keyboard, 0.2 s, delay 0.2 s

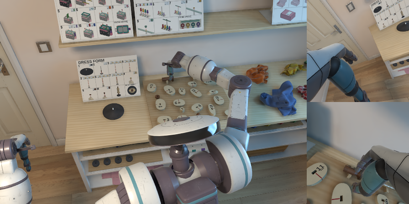R 135 1231 1426, -6 100 -5, -7 4 100, 35, tips 21 30 153, 30 86 155, 6 86 155. L -581 1045 634, 0 100 0, 38 0 -93, 119, tips 22 14 152, 30 -130 154, 6 -130 154. Base. Camera 2150, 1 73 68, 100 -1 0

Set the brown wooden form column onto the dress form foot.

R> d26 f14 w21 i1 q2
